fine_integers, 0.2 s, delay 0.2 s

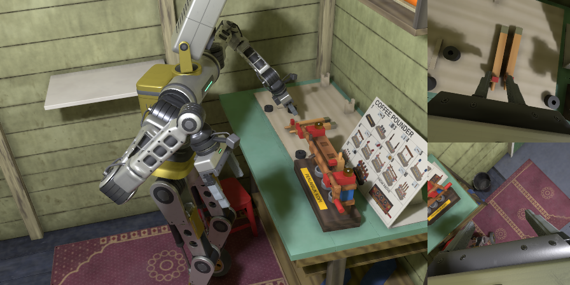R 335 -471 422, 42 0 -91, 0 -100 0, 110. L 329 448 108, 43 25 -87, 50 -87 0, 33. Base. Camera 623 -1301 1162, -30 77 -57, 95 32 -7
33516,-47078,42168,30643,-23,6760,11000,32929,44779,10840,-28133,-7504,-7544,3285,0,0,0

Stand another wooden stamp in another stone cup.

33543,-47076,42159,30634,-32,6725,11000,32727,44865,8658,-28132,-7520,-7511,3285,-3,-5,-2
